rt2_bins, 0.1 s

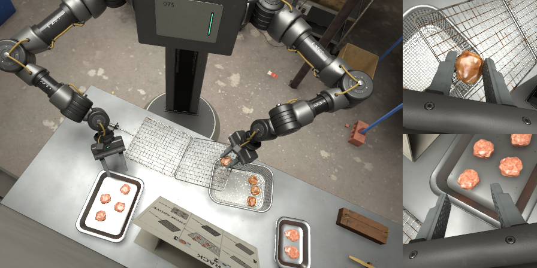R 569 -198 82, 64 34 -69, 47 -88 0, 53. L 504 202 152, 24 -43 -87, -88 -48 -1, 34. Base. Camera 876 32 1137, -43 6 -90, -8 99 11

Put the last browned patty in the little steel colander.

0 141 135 124 128 127 118 132 135 146 134 134 132 125 180 128 128 128
